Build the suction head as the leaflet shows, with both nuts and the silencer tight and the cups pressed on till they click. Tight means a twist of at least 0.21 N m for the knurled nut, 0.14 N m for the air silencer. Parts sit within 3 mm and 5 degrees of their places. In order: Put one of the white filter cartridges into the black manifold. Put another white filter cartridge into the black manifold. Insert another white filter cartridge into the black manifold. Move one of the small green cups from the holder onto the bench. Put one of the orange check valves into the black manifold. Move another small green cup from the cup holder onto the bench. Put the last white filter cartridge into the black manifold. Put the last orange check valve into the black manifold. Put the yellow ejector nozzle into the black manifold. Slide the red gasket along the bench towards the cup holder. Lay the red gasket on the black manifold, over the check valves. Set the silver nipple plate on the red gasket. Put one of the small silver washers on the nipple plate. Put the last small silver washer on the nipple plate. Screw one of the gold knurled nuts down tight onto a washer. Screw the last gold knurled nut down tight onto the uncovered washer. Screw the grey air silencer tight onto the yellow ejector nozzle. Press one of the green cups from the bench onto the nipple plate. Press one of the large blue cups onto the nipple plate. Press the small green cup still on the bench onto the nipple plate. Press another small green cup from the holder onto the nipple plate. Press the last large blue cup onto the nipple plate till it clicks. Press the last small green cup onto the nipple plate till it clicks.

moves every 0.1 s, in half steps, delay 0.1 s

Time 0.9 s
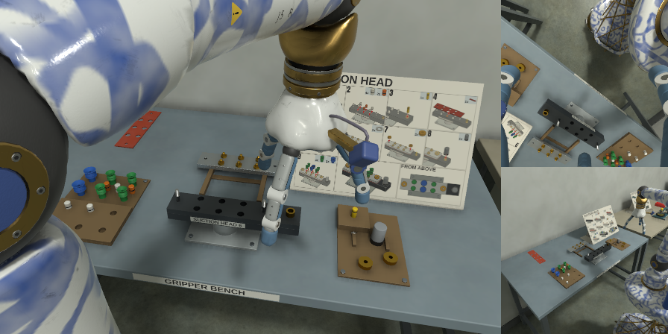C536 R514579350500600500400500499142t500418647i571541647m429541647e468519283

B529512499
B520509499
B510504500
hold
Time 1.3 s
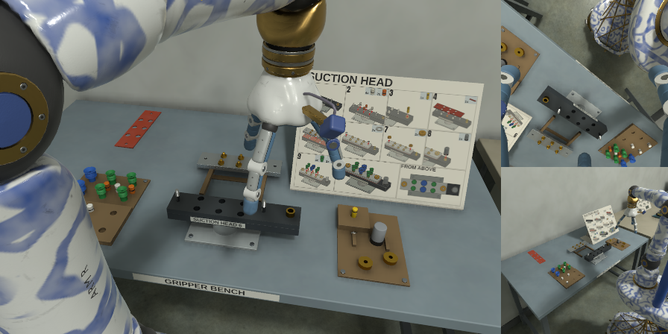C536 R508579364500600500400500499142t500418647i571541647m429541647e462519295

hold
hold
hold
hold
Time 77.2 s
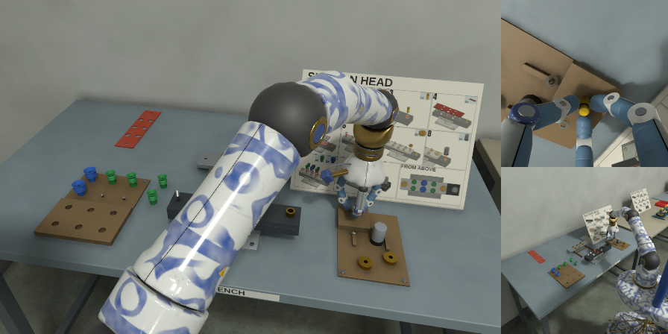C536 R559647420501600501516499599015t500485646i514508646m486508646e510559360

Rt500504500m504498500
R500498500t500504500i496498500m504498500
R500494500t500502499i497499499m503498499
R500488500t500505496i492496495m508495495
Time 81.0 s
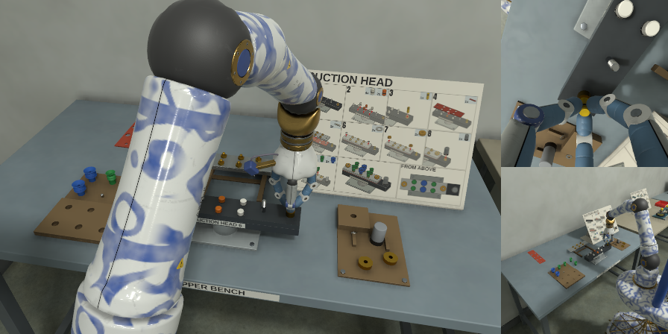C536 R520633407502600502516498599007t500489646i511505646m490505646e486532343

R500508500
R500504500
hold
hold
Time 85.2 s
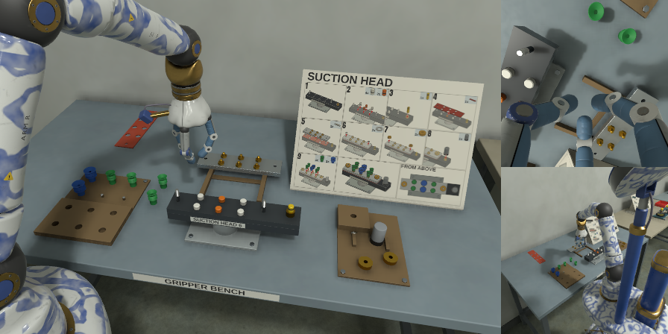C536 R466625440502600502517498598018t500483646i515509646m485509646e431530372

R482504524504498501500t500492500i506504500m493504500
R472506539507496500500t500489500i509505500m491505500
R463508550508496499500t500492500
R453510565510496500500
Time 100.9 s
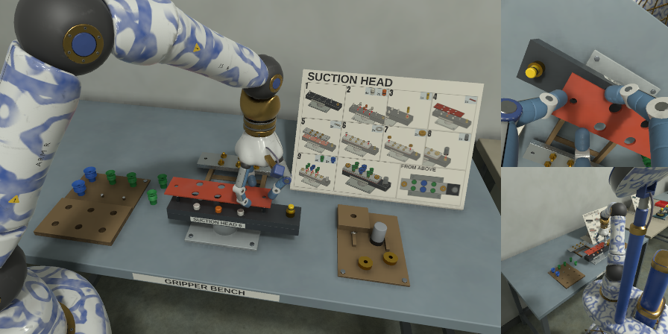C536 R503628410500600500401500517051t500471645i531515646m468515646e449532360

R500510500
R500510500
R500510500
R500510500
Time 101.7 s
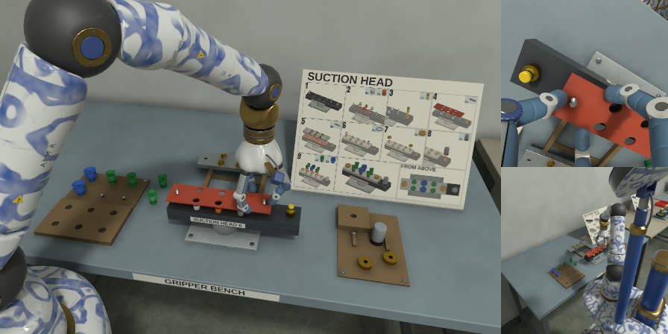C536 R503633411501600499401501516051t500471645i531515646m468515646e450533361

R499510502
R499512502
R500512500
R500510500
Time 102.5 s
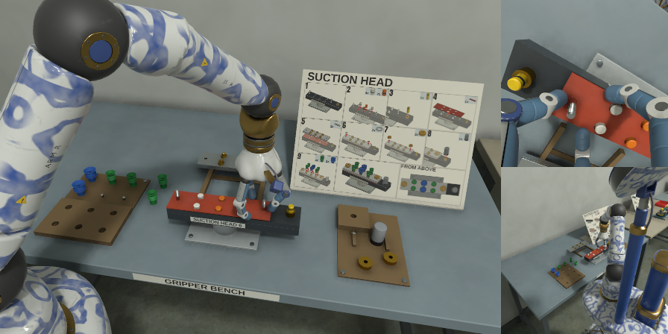C536 R503638411501600499401501516051t500471645i531515646m468515646e452534362

hold
R500500500
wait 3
R500502500t500508497i483493494m518493494
Rt500503499i488496497m513496497
R500504500t500494500i498502499m503502499
Rt500487501i505506500m496506500
Rt500487501i506507500m495507500
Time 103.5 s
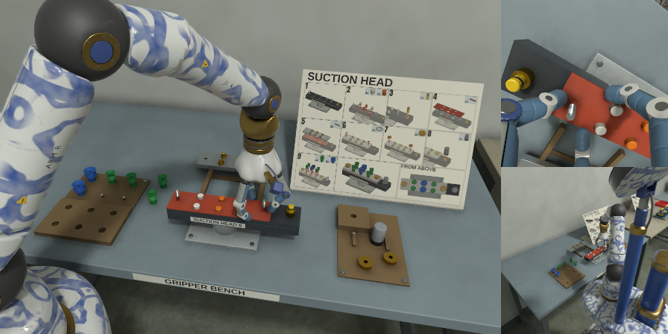C536 R503638411501600500401501516051t500470645i531515646m468515646e452534362

R499502502t500491501i507507501m494507501
R499494502m495505501
R502488501i501501500m498501500
R500478500i500499500m500499500
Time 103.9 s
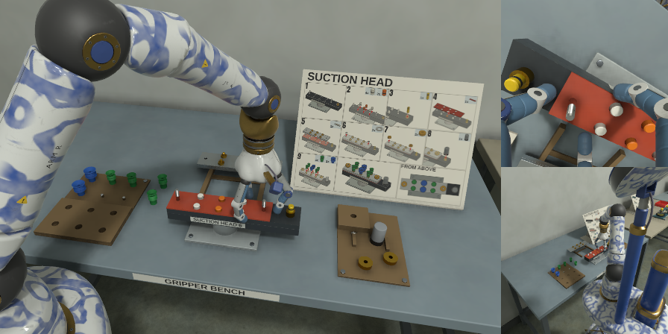C536 R503638411501600499401501516071t500457646i538522647m462522647e452534362

R500470500t500501500
R500462500m501499500
R500458500499500502500
R500464500
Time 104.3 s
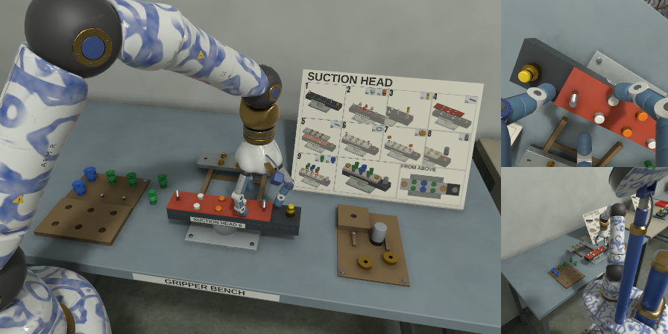C536 R503632411501600499401501516071t500457646i538522647m462522647e450533361

R500474500
R500486500
R502494501
hold
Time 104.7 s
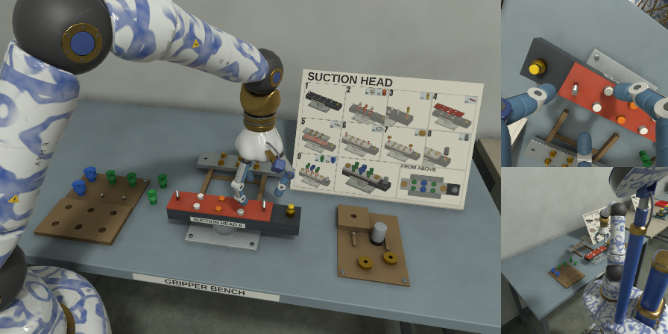C536 R503626411500600499401500516070t500457646i538521647m462522647e448532360

hold
hold
B499495500
B498486500
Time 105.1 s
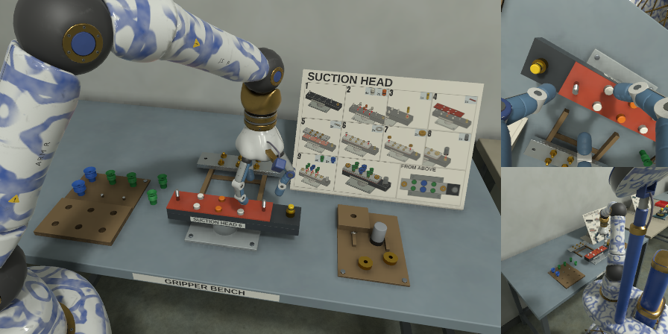C536 R503626411500600499401500516070t500457646i538521647m462522647e449532360

B496477500
B495469500
B494463500
B493459500
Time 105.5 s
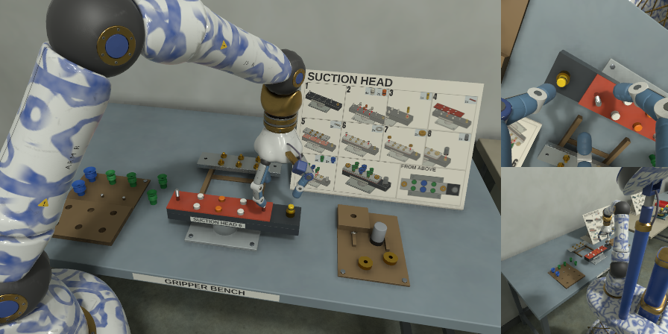C536 R512626409500600499401500516070t500457646i538521647m462522647e458532358

R501500498 B492457501
B493458501
B494462500
B494467500
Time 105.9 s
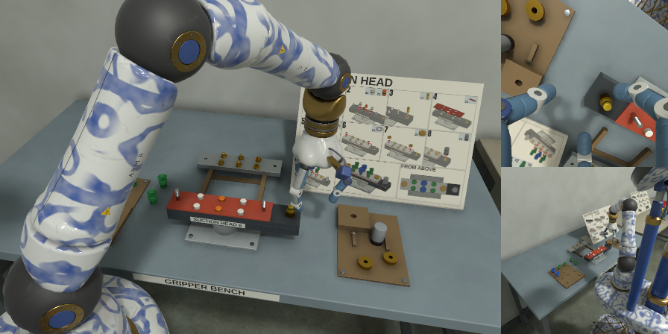C536 R530626406500600499401500516070t500457646i538521647m462522647e475532355

B495475500
B497485500
hold
hold
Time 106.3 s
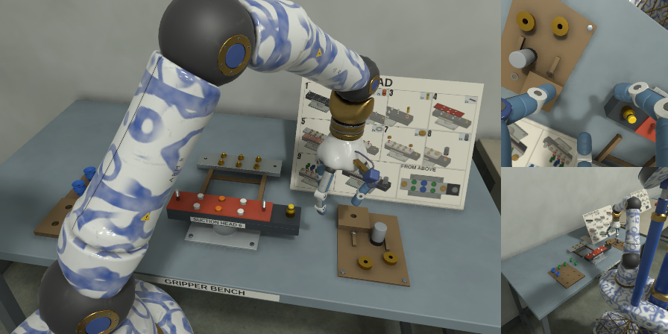C536 R541626404500600499401500516070t500457646i538521647m462522647e486532353

hold
hold
R492500511500510500500t500496500i503502500m497502500
R482502524500522500500t500490500i508505500m492505500
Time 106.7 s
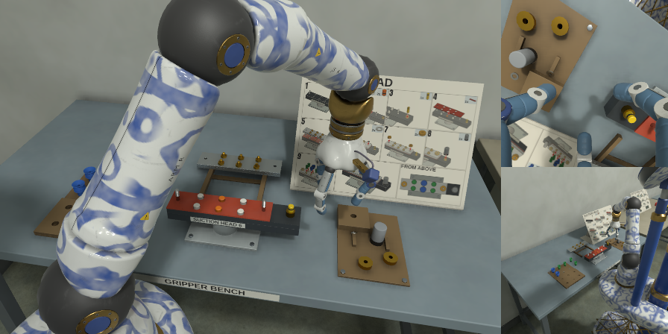C536 R541626404500600499401500517070t500457646i538521647m462522647e486532353

R472504539500532500500t500489500i509506500m491505500
R463506550500540500500m493504500
R452506566501548498500
R446508577501554498500
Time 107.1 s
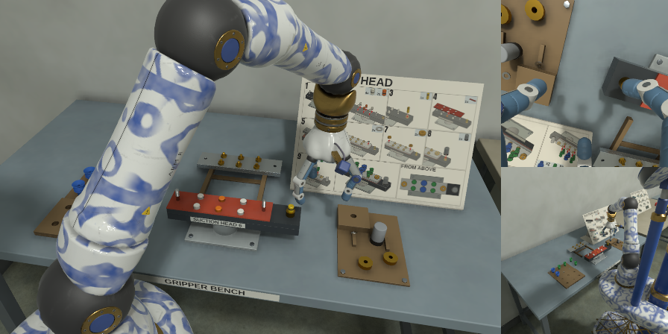C536 R534627414500600499409500542091t500446646i546527647m454527647e485532357

R443510582500556500500
R443512582500556500500
R443510582501558498500
R441512581501558498500
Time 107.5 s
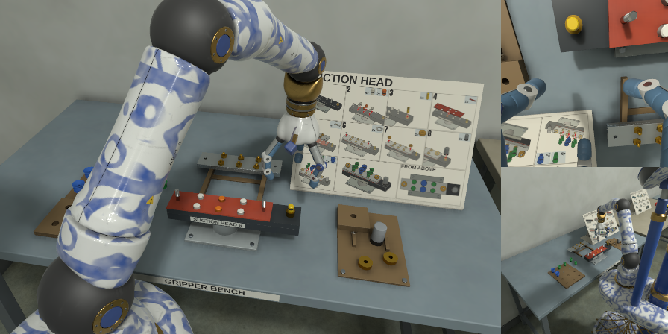C536 R522629431500600499434501575092t500446646i547527647m453527647e481535368

R441514581501556498500
R443514582503556500500
R443516582503556500500
R444518580503556500500
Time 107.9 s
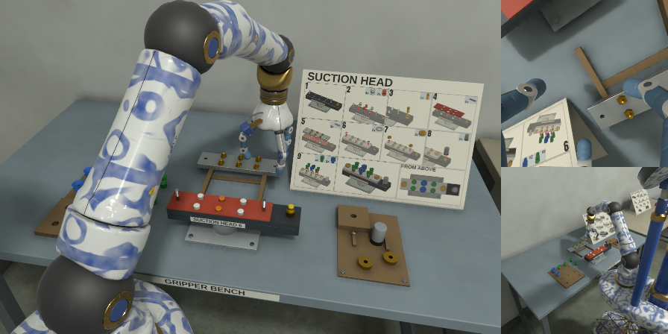C536 R509632449500600499471501596092t500446646i547527647m453527647e476541379

R444522580501552498500
R445524576501544498500
R453526565503536500500
R465526551503528500500
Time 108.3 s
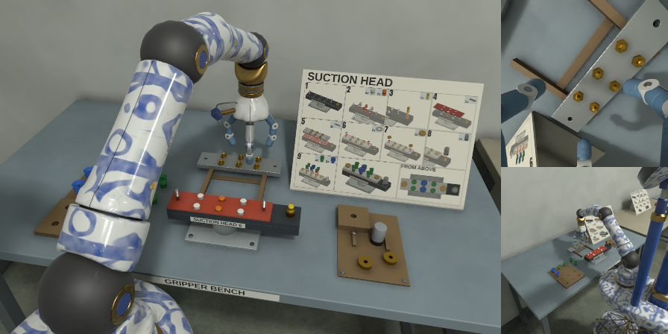C536 R497637466500600499507501600093t500446646i547527647m453527647e471551392

R479524532502516501500
R487522518502508501500
R494512508
R499504502
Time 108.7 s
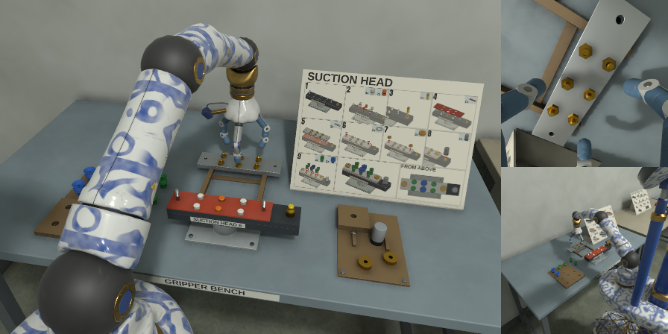C536 R493642472500600499518501598093t500446646i547527647m453527647e469558398

hold
hold
hold
hold
R497512500501498498500
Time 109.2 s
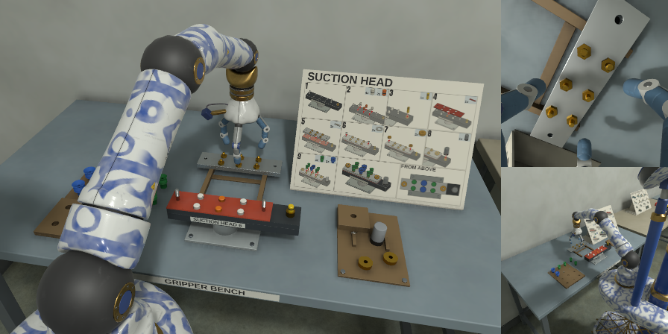C536 R493642472500600500518500598093t500446646i547527647m453527647e469558398

R494522501
R497524500
R500520500
R500524500
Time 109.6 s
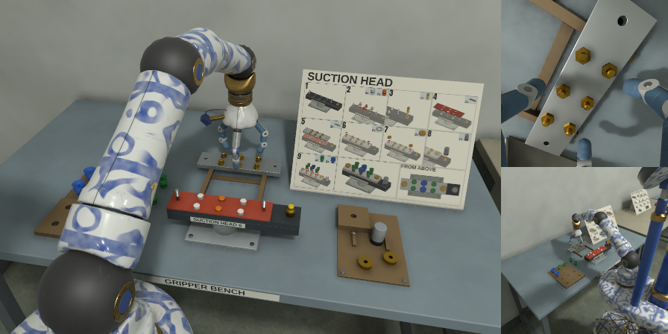C536 R493646472500600500517500598093t500446646i547527647m453527647e468559398

R500528500
R500526500
R500520500
R500514500
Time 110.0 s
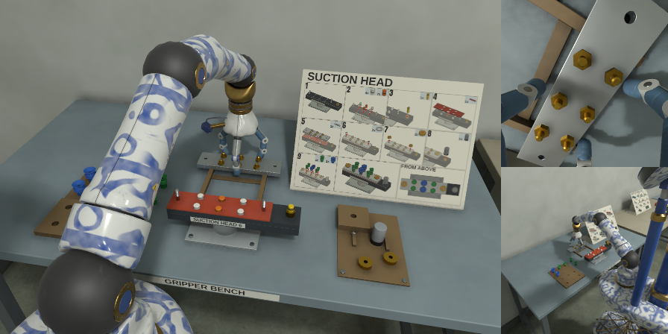C536 R493652473500600500517500598093t500446646i547527647m453527647e469561400

R500508500
hold
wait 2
Rt500505500i496497500m504498500
hold
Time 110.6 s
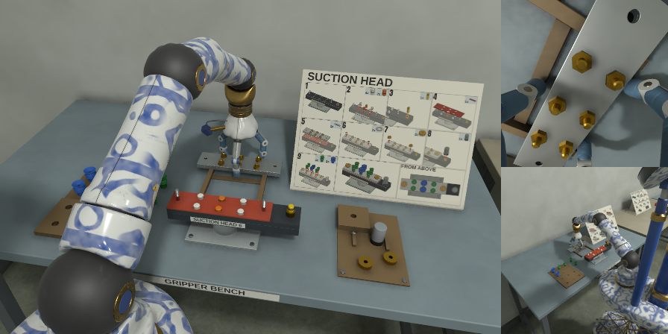C536 R493653473500600500517500598092t500446646i547527647m453527647e469562400

Rt500505500i496497500m504498500
Rt500505500i496498500m504497500
Rt500505500i496498500m504497500
R500500500t500499500i496498500m504497500
R500500500t500499500i496497500m504498500
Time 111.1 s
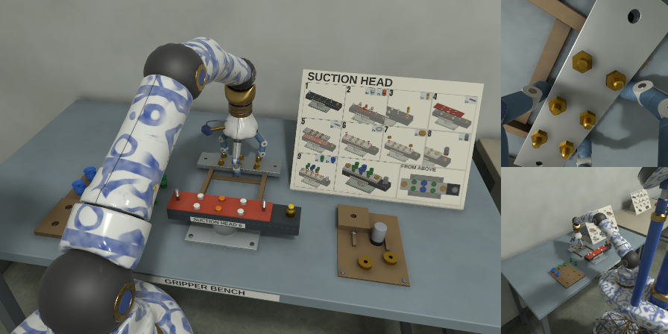C536 R493653473500600500517500598080t500452647i541524647m458524647e469562400

Ri496497500m504498500
Ri500499500m504497500
Ri501500500m504497500
Rm504497500
Rm504497500
Rm504497500
Rm504496500
Rm504496500
Rm504496499
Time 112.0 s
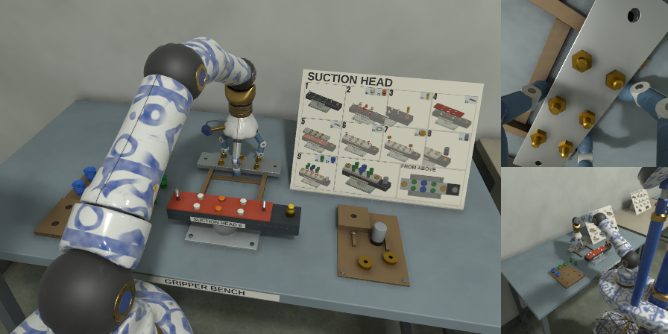C536 R493653473500600500517499598075t500450647i539523647m465522647e469562400

Rm505496499
Rt500503500i496498500m504496499
Rt500511499i487493498m512491497
Rt500518497i479488494m520486493
Rt500520496i480487493m521485491
Rt500524495i485486494m518483492
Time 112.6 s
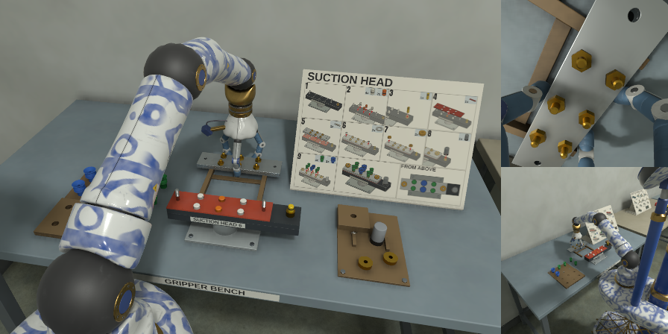C536 R493653473500600500517500598067t500451647i533521646m470521647e469562400

Ri492486497m511483494
Rt500523496i494486497m508482495
Ri495485497m507481495
R500496500
R500490500i496484496m506480494
R500482500
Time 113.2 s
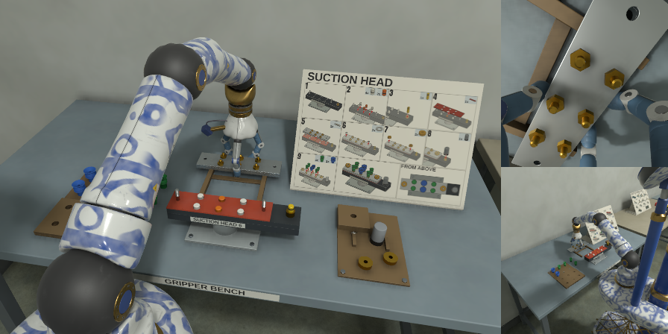C536 R493653473500600500517500598057t500451647i525519645m478519645e469562400

R500470497t500524495i497485497m505481495
R499458494
R498446486i498485497m504480495
R495440469m503480495
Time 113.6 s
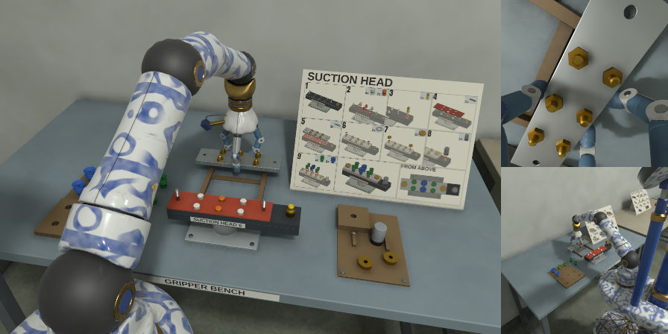C536 R492648472500600501517499598057t500449647i526517645m478517645e468559399

R493438445
R490444426i499485497m502482496
R488452415
R487460409
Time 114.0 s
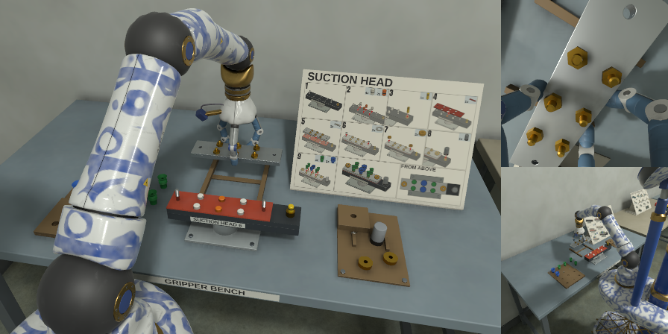C536 R491637464501600501517499598057t500449647i526516645m478516645e466545389

R486466403
R486472403
R486478403
R488486412496500502500
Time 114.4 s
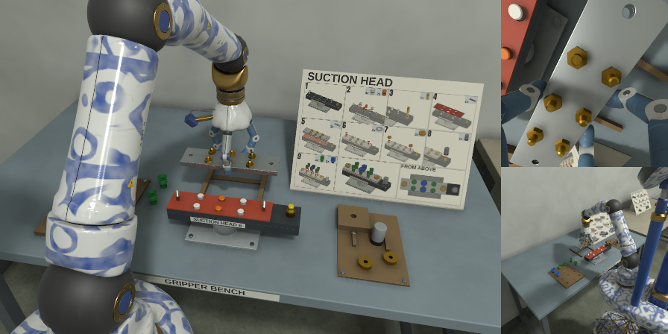C536 R488629442501600502517498599057t500448647i526516645m478516645e462532372

R489494423
R492500442
R496504465
R499504482
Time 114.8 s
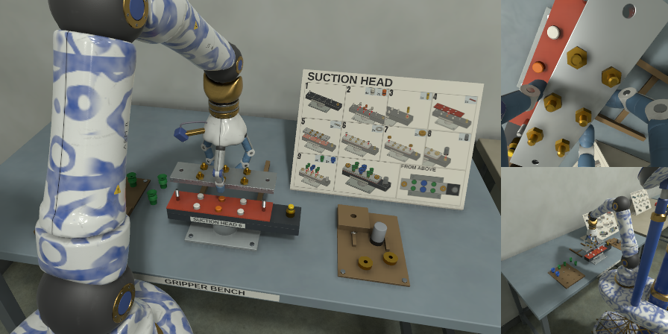C536 R485628426500600501517499599057t500448647i526516645m478516645e459525360

R499502492
R499500494
hold
hold
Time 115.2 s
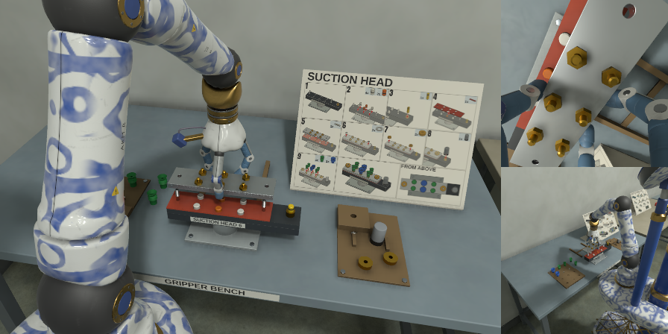C536 R485629423500600500517500599057t500448647i526516645m478516645e458524359

hold
R498498499
R498498493i500486498
R495498489
R497498488
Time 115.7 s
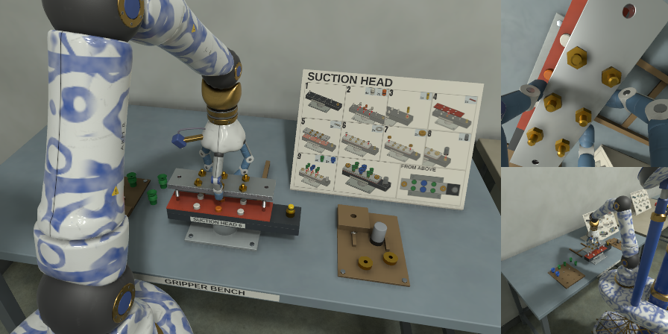C536 R485630423500600500517500599057t500448647i526516645m478516645e458524358

R498496489
R498496489497500500500
R497498488
R495498489
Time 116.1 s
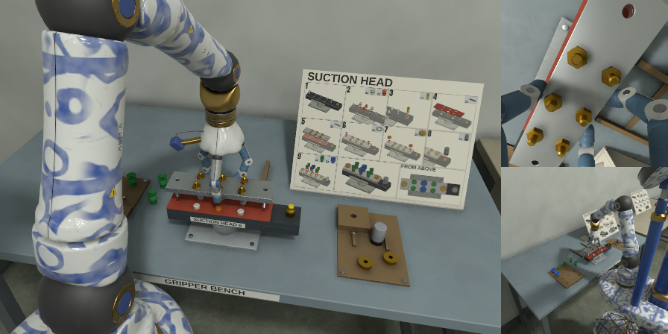C536 R484630420500600500517500599057t500448647i526516645m478516645e458524357

R499500492
R500504497
R500508500
R500508500
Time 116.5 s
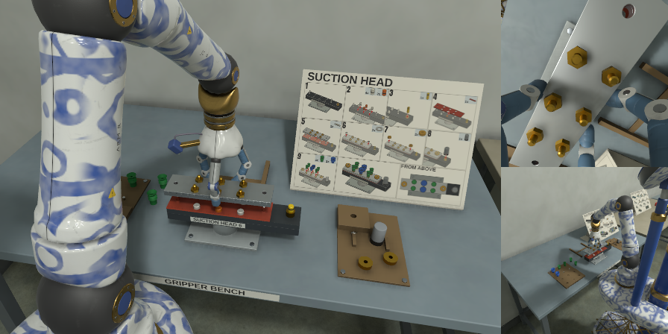C536 R484630418500600499517501599057t500448647i526516645m478516645e457523356

R500508497
R498508499
R500508500
R500508500
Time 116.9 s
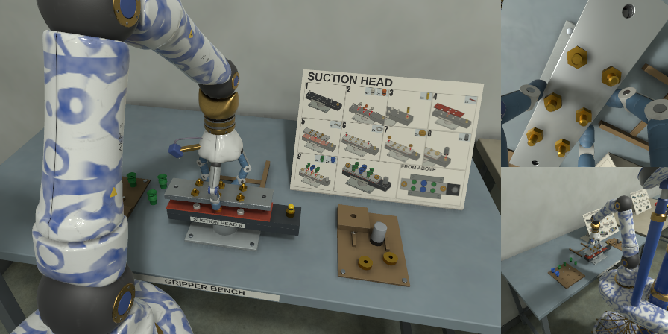C536 R484633418500600499517501599057t500448647i526516645m478516645e458524357

R500508500
R500508500
R500508500
R500508500
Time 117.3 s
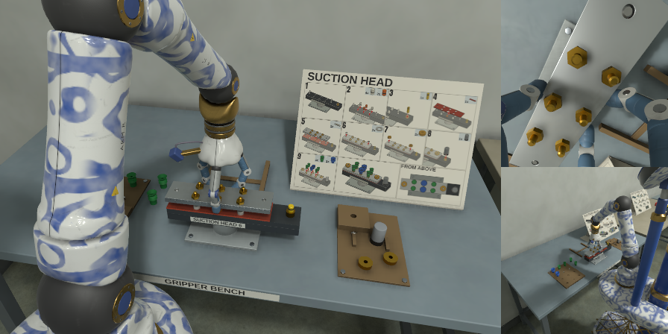C536 R484635418500600499517501599057t500448647i526516645m478516645e458524359

R500508500
R500510500
R500508500
R500508500
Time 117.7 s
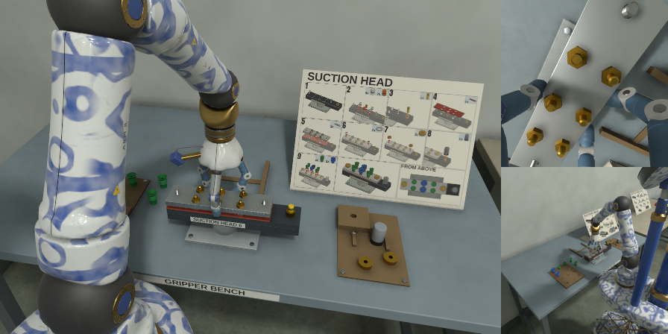C536 R484638418500600499517501599057t500448647i526516645m478516645e459525360

R500506500
hold
R500498500
hold
R500498500
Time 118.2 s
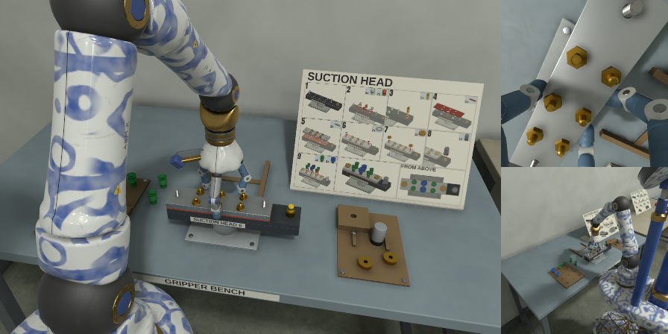C536 R484639418500600499517501599057t500448647i526516645m478516645e459525361

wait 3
R500500500t500520497i497493498m504490497
Rt500507499i500496499m501496499
Rt500499500i501500500m499500500
Rt500499500i502500500m498500500
Rt500499500i502501500m498500500
Rt500499500i503501500m497501500
R500494500t500495500i508503500m492503500
R500486500t500493500i516508501m482507501
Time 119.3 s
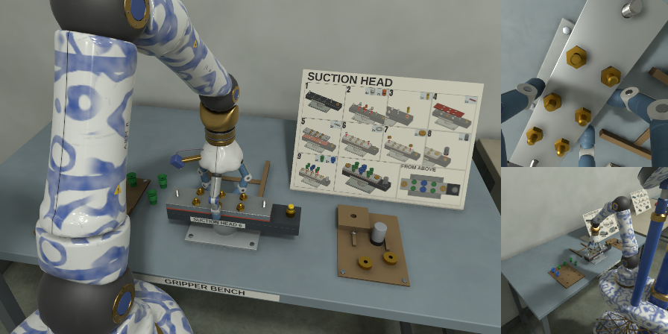C536 R484639418500600499517501599064t500445647i528518645m475518645e459525361

R500478500t500495500m481508501
R500472500t500500499m487505501
R500470500t500503500
R500472500t500505500
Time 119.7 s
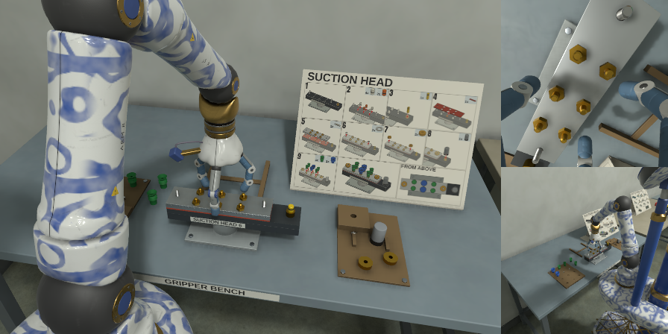C536 R484634418500600499517501599090t500440646i543525646m457525646e458524358

R500478500t500505500
R500484500t500505500
R500492500t500504500
Rt500504500
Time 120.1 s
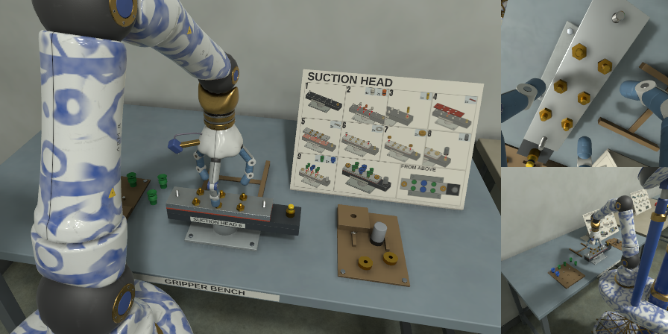C536 R484630418500600499517501599087t500446646i543526646m456525647e457523356

hold
hold
R500498500
Rt500495501i505502501m496502501
Rt500486502i513507502m487507502
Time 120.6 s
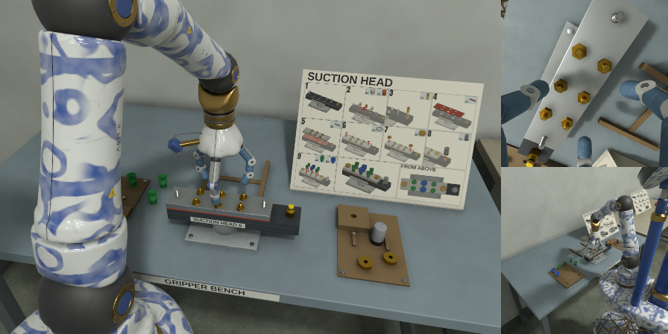C536 R484630418500600499517501599085t500449646i544526646m456525647e457523356

Rt500476501i521512501m479512501
Rt500478500i522512499m478513499
Rt500482498i515509498m485509498
Rt500492498
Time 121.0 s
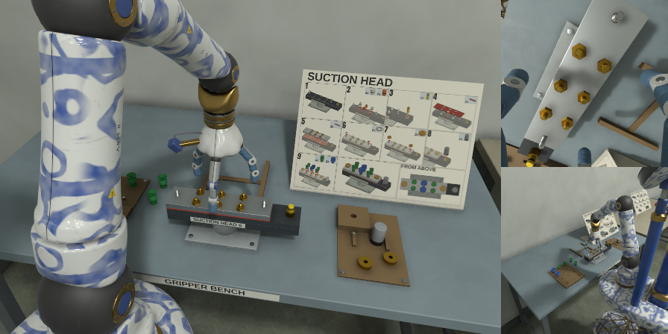C536 R484630418500600499517501599137t500424648i567538648m434538648e457523356

hold
Rt500499500
hold
R503500500t500506500i498498500m502499500
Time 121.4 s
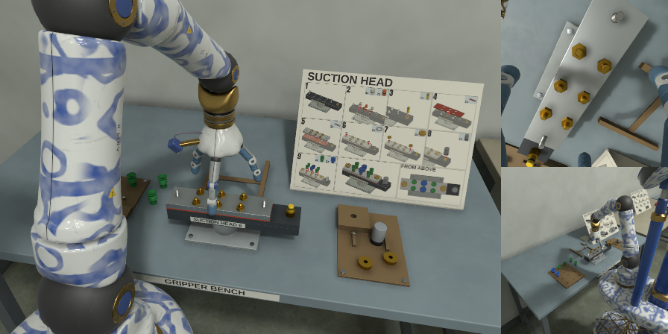C536 R484630418500600499517501599142t500418646i571541647m430541647e457523356

R510494497500498503500t500512500i493495500m507496500
R520490497t500512500i490494500m510494500
R535490493498498503500t500509500i490494500m509495500
R550494489496498505500t500506500i490495500m509495500
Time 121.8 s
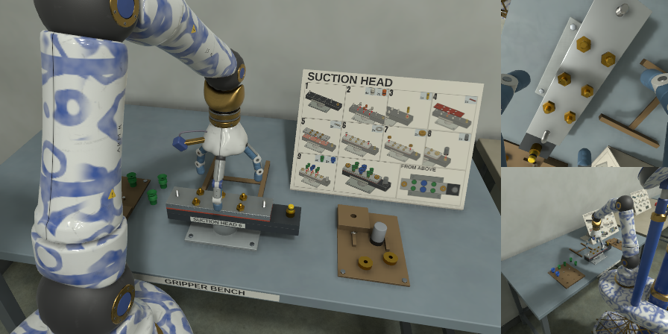C536 R487628418499600499516501599126t500430647i562536647m438536647e458523355

R565498486498498506500t500505500i490495500m509495500
R577500482498498506500t500505500i490494500m509495500
R582502483498496506500t500506500i490494500m509495500
R582506483498496506500t500507500i490494500m509495500
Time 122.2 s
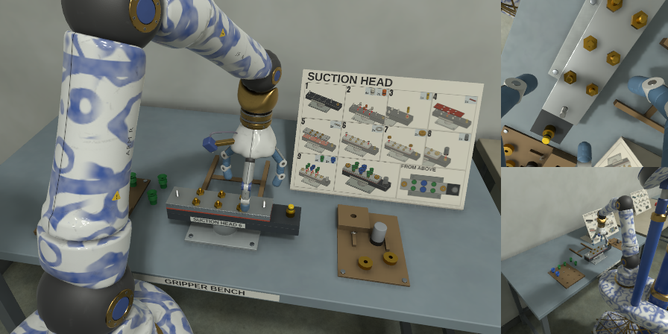C536 R501628414494600497514504599104t500437647i550529647m449530647e463525358

R580510482498496506500t500508500i490495500m509495500
R580510482496498505500t500508500i496498500m508495500
R582512483496498505500t500508500i496498500m504498500
R579516483498496506500t500508500m503498500
